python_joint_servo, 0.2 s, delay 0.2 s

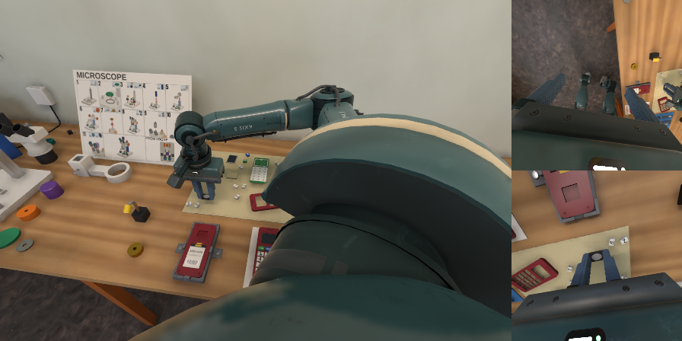R joints 60 68 -71 113 -103 86 -72, 400 -317 836, 0 0 -100, 90 43 0, 23. L joints 121 24 -98 83 -63 98 -122, 471 96 1120, 0 0 -100, 0 -100 0, 110. Torso joints 353. Base. Head -57 43. Camera 74 -69 1286, 40 -61 -68, -84 -55 0
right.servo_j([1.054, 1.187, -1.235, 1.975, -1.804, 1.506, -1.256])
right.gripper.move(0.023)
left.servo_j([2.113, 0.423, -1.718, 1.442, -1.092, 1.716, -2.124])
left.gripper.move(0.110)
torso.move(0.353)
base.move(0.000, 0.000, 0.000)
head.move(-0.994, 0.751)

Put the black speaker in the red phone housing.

right.servo_j([1.018, 1.099, -1.262, 2.201, -1.876, 1.557, -0.956])
right.gripper.move(0.017)
head.move(-0.992, 0.750)
